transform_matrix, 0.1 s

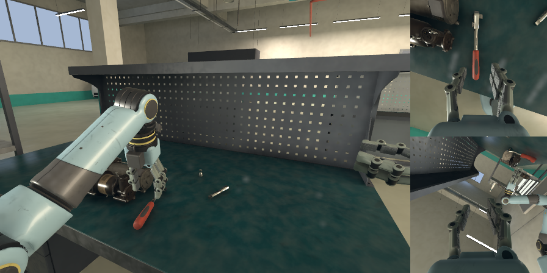R 651 -75 222, 24 97 8, -86 25 -45, 38. L 531 386 91, 21 14 -97, 28 -96 -8, 52. Head 26 16. Camera 159 41 367, 87 42 -27, 44 -90 0
right matrix: 0.458 -0.856 0.240 0.651 -0.036 0.252 0.967 -0.075 -0.888 -0.452 0.085 0.222; gripper: 0.038
left matrix: 0.938 0.279 0.205 0.531 0.253 -0.957 0.142 0.386 0.236 -0.081 -0.968 0.091; gripper: 0.052
head: 0.450 0.271

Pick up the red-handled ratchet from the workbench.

right matrix: 0.458 -0.856 0.240 0.650 -0.036 0.252 0.967 -0.075 -0.888 -0.452 0.085 0.222
left matrix: 0.935 0.288 0.207 0.533 0.263 -0.955 0.136 0.391 0.237 -0.073 -0.969 0.076; gripper: 0.046
